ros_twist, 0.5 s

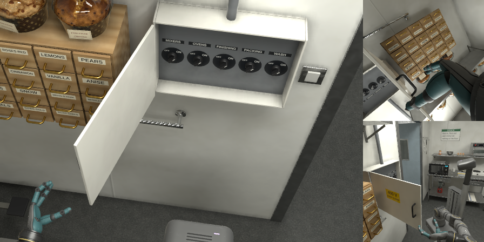R 379 285 1299, 4 -99 16, 100 4 0, 81, tips 12 -10 103, 18 89 104, 3 89 105. Camera -287 416 2549, 44 -37 -82, -61 -79 4

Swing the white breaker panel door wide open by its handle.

twist: {linear: {x: 0.000, y: -0.002, z: -0.001}, angular: {x: 0.00, y: 0.00, z: 0.00}}
gripper: {position: 0.081}
thumb: {thumb_x: 0.000, thumb_y: 0.000, thumb_z: 0.000}
index: {index_x: 0.000, index_y: 0.000, index_z: 0.000}
middle: {middle_x: 0.000, middle_y: 0.000, middle_z: 0.000}
